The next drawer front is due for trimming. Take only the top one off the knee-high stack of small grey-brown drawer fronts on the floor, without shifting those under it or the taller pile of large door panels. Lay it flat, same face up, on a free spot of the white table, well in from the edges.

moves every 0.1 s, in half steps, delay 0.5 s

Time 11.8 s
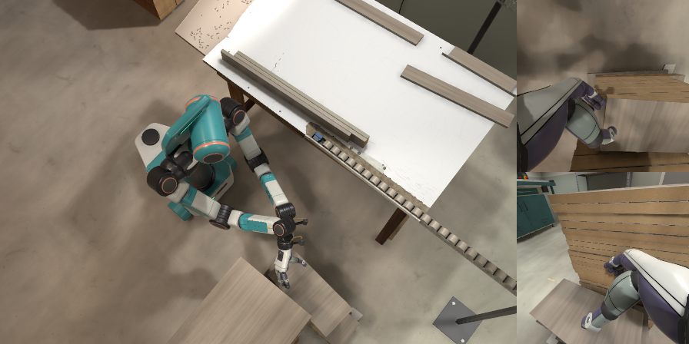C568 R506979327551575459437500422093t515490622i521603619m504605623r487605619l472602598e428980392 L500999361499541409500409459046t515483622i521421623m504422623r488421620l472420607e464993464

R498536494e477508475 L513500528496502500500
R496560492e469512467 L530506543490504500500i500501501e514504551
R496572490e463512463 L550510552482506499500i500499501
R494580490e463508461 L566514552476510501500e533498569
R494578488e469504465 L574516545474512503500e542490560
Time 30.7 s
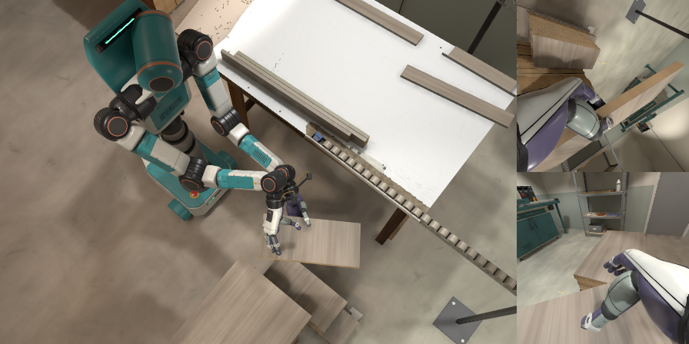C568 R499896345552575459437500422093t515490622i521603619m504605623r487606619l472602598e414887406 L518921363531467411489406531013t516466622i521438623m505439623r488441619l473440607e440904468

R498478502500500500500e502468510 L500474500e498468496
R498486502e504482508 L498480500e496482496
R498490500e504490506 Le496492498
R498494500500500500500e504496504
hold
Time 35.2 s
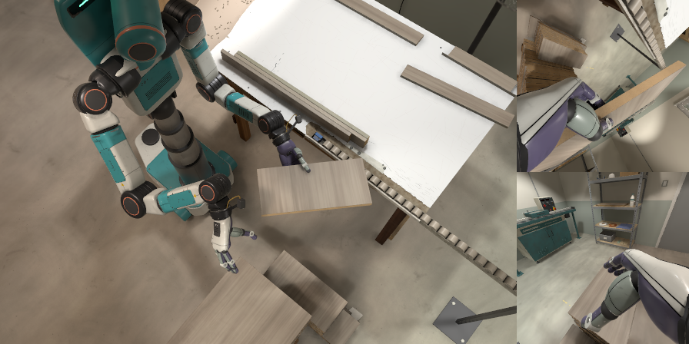C568 R464837319558576470454501411093t515490622i521603619m504605623r487606619l472602598e381845367 L517867399550468419483405527013t516466622i521438623m504438624r489440620l473439607e429877492

L504486604496486498500e460496549
L504486604496486498500e464492551
R500498502 L504484606496486498500
L504484606498486498500
L504486604498486498500
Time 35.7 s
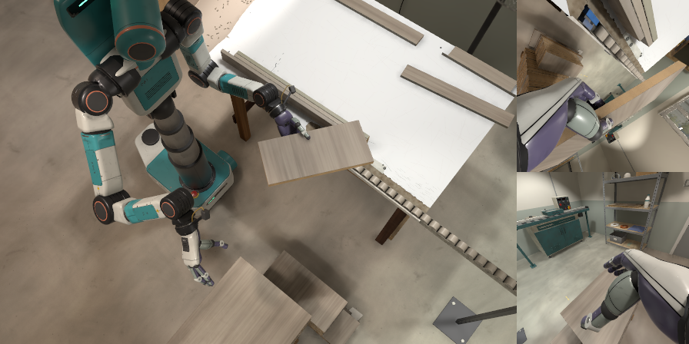C568 R447833312562575479467500406093t515490622i521603619m504605623r487606619l472602598e359845362 L518864428560468426480405525013t516466622i521438623m504438624r489440620l473439607e420878510

L504486604496486498500
L506488604496488498500e478474567
L510490604498488498500e482470567
L514494603498488498500e484470559
L518498601498488498500e488468558
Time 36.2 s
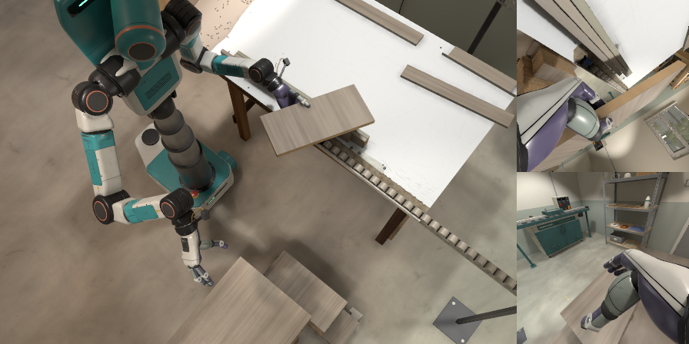C568 R447834312562575479467500406093t515490622i521603619m504605623r487606619l472602598e359845362 L519861458569468435477405522013t516466622i521438623m504438624r489440620l473439607e411875525

L524504599498488498500e493478538
L530508597498490500500e497486524
L532512597498490500500e505480532
L534512597498490498500e508474542
L534512599500490498500e513474540
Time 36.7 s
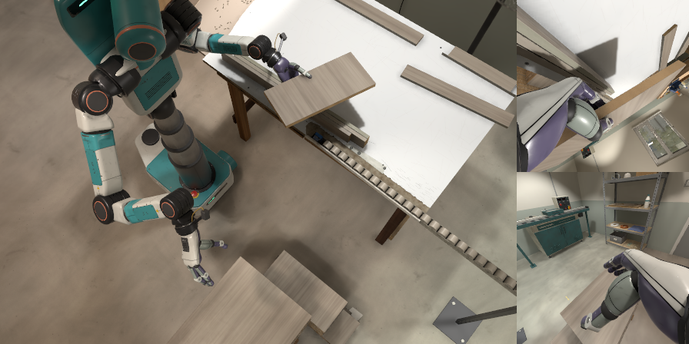C568 R447834312562575479467500406093t515490622i521603619m504605623r487606619l472602598e359845362 L522859487576468443475405520013t516466622i521438623m504438624r489440620l473439607e404868542

L534512597500490500500e515476537
L533514595498490500500e517478529
R498498500 L532514597498490500500
L533514595500490500500
L533516589500490500500m500516493r500508497l500499500
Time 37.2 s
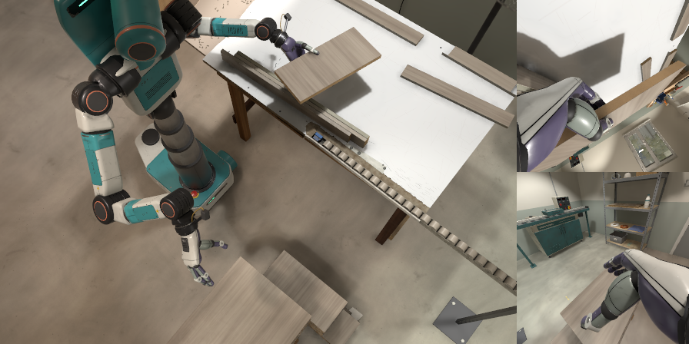C568 R447834312562575479467500406093t515490622i521603619m504605623r487606619l472602598e359845362 L531863515581469450474405517013t516466622i521438623m504438624r489440620l473439607e405861553

L529520577502492502500
L522528563506492504500
L514536547510494508500
L509542528512496512500
L503544514513496515500
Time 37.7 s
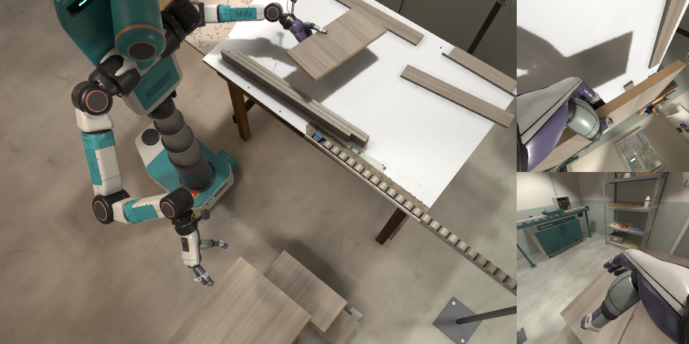C568 R447833312562575479467500406093t515490622i521603619m504605623r487606619l472602598e359845362 L540868542586471457474404513013t516466622i521438623m504438624r489440620l473439607e410856561

L500544504515496515500
L498538500515498517500
L498534500513500518500
L500526500509500516500
L500518498508500512500
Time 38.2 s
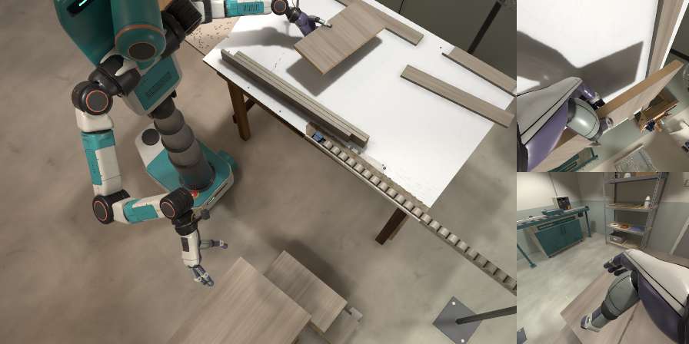C568 R447834312562575479467500406093t515490622i521603619m504605623r487606619l472602598e359845362 L545880556590483460483402503013t516466622i521438623m502439623r488441620l473438607e417854564

L498506498504500506500
L498500500500500502500t506457471i499527490m503517492
hold
hold
L498496498500500500500i500525491m500517492
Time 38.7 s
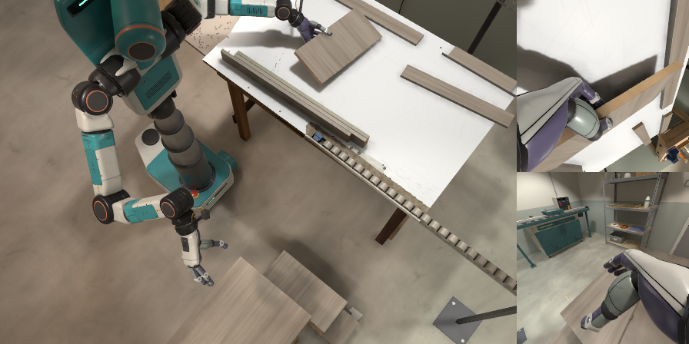C568 R447834312562575479467500406093t515490622i521603619m504605623r487606619l472602598e359845362 L546891557591504460500401489013t515466622i521438623m502439623r488440620l473438607e421850567

L498500498504500512500
L498506500509498524500
L500510500511498530500
L500510500509498532500r501511496
L500510500507498532500e549470516
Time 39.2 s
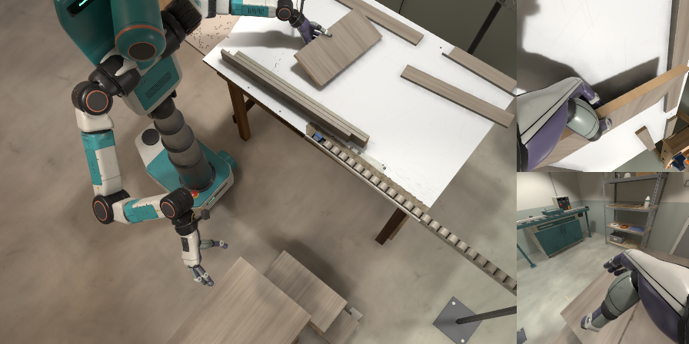C568 R447834312562575479467500406093t515490622i521603619m504605623r487606619l472602598e359845362 L546892557591507460502401487012t514466622i519439622m505438624r488439620l473438607e422849568

L502514500507498532500t506467482i498519493m502513494r501509497e550468514
L500514500505498524500t502487495i499506498m501504498r500503499
L498512502503498514500t501498500i500498501m500498501r500498500l500502500
L498510502502498510500i501497501m499496501l500501500
L500502500502500510500t501496499i501497501m499496501r500497501l500501500
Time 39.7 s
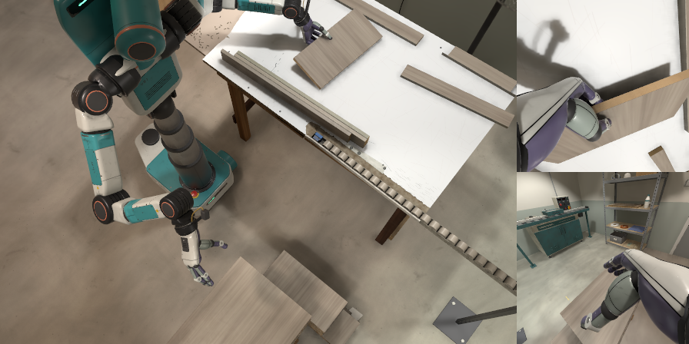C568 R447834312562575479467500406093t515490622i521603619m504605623r487606619l472602598e359845362 L545895556587532462526406479011t513466621i522440622m503439624r488438620l473436607e429845571

L500498500502500510500t502495498i501498500m499497500r500497500l500501500
L496498504502498508500t502497498i500497500m500496500r500496500l500499500
L494496506502498506500t503500498i500493500m500494499r500494500l500498500
L492496506502500506500t503502499i499491500m500492500r500495499l500493500
L490496508500500508500t503505500m501493500r500493499l499489499
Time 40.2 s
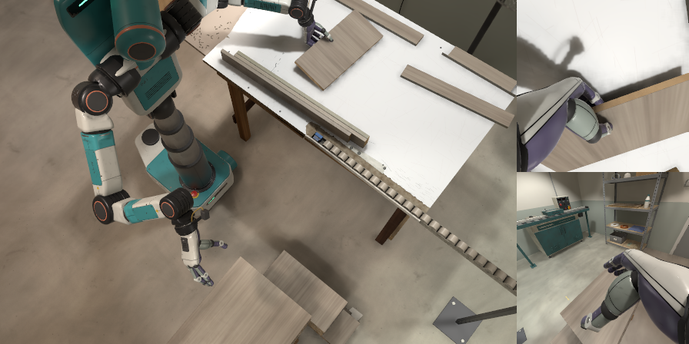C568 R447833312562575479467500406093t515490622i521603619m504605623r487606619l472602598e359845362 L545898557582545465538411476019t511473623i521438623m503438624r488438620l473434608e436841573

L488494510500500506500m501496500l499490499
L488496510502500504500t501503501
L486498511502500504500m501501499r500502500l500499500
L483496513l500503501
L479494515500500502500t500499500m501502499l500505501
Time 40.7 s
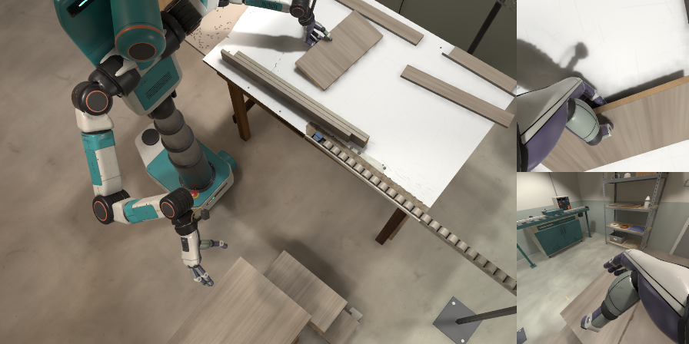C568 R447833312562575479467500406093t515490622i521603619m504605623r487606619l472602598e359845362 L544898558580550466543413474029t514474621i521430623m502430623r488431620l473426608e437839573

L475490519500500500500l500505501e470508501
L471482523498500498500l500504501e460518497
L467468525496500496500e456510500
L467454525494498494500t500502500i500498500m500497500r500497500l500499500e454506502
L471444523494498494500e460502503
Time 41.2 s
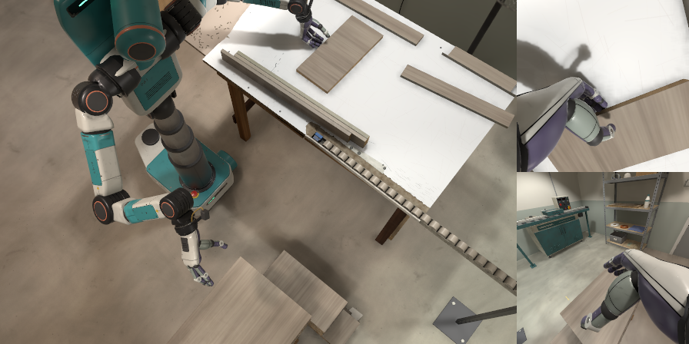C568 R447834312562575479467500406093t515490622i521603619m504605623r487606619l472602598e359845362 L540897561578552466545415473035t515478622i521428623m504427623r488427620l472420607e435838575

L475442519494498494500e468506499
L481438515494498494500t500505500i500496500m500496500r500496500l500496499e474504499
L483438513492498494500t500502500i500498500m500499500r500499500l500498500e480508495
L488450512t500505500i500495500m500496500r500496500l500496499e488506496
L492466506496500498500t500504500m500497500r500496500l500497499e492500500
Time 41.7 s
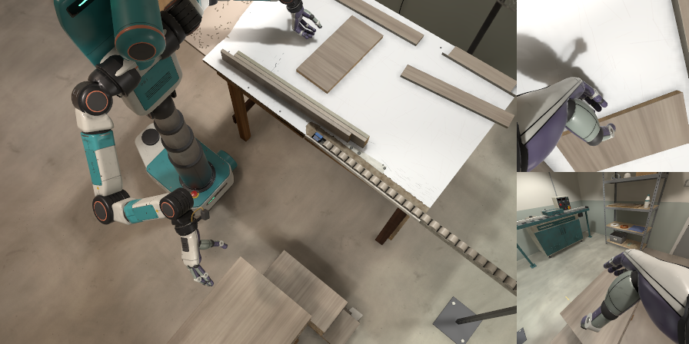C568 R447834312562575479467500406093t515490622i521603619m504605623r487606619l472602598e359845362 L532889567580549465543413477036t515478622i521427623m504427622r488426620l472424608e425840575

L496480504
hold
L500498500500500498500
hold
hold
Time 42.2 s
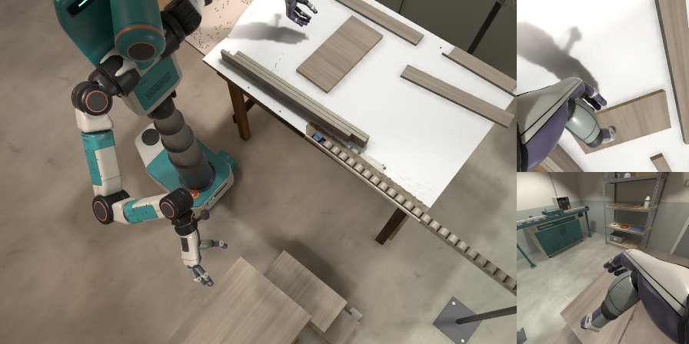C568 R447833312562575479467500406093t515490622i521603619m504605623r487606619l472602598e359845362 L527873571583543464539410482045t515482622i521422623m504422623r488422620l473420607e418841575

L500500500
hold
hold
hold
hold
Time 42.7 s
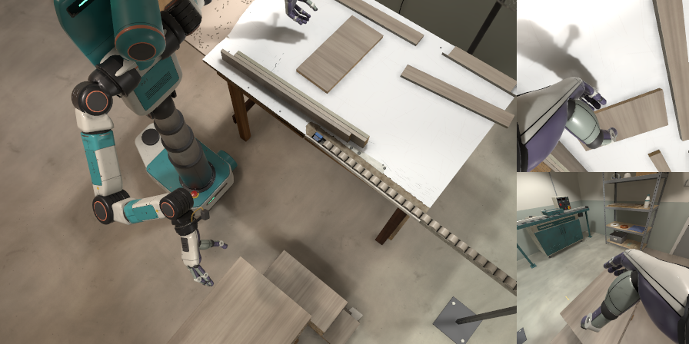C568 R447834312562575479467500406093t515490622i521603619m504605623r487606619l472602598e359845362 L527872571583542464538409482050t515485622i521420623m504420623r488419620l473418606e417841575

hold
hold
hold
hold
hold
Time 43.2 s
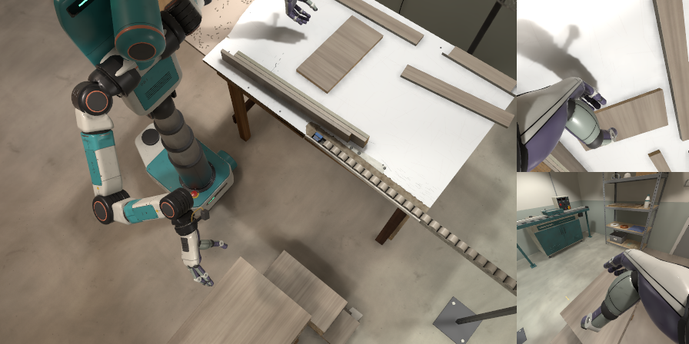C568 R447834312562575479467500406093t515490622i521603619m504605623r487606619l472602598e359845362 L527872571583542464538409482050t515485622i521420623m504420623r488419620l473418606e417841575

hold
hold
hold
hold
hold
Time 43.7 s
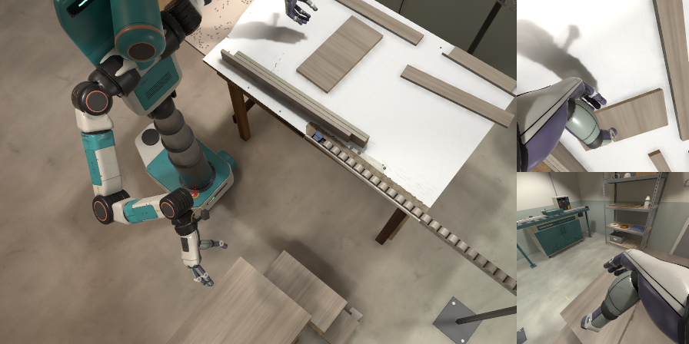C568 R447834312562575479467500406093t515490622i521603619m504605623r487606619l472602598e359845362 L527872571583542464538409482050t515485622i521420623m504420623r488419620l473418606e417841575

done
